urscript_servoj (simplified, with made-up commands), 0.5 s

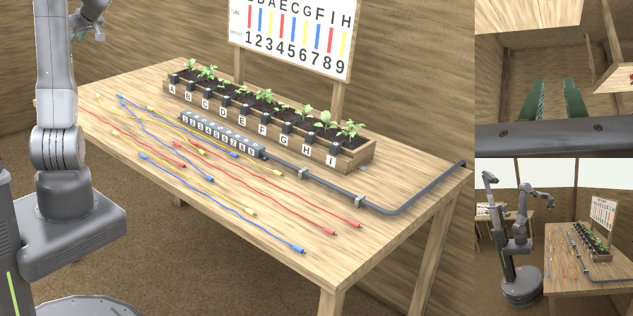R joints -49 27 73 38 50 121, 421 493 277, -1 71 -71, -100 -1 0, 24. Torso joints 399. Base. Camera -504 -1163 866, 63 59 -50, 70 -71 4
servoj([-0.8478, 0.4704, 1.2683, 0.6646, 0.8806, 2.1099])
rq_move(199)
set_torso([0.399])
set_base([0.000, 0.000, 0.0000])

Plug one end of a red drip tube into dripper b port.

servoj([-0.8476, 0.4725, 1.2732, 0.6690, 0.8751, 2.1035])
set_torso([0.347])
set_base([0.000, 0.000, -0.0003])
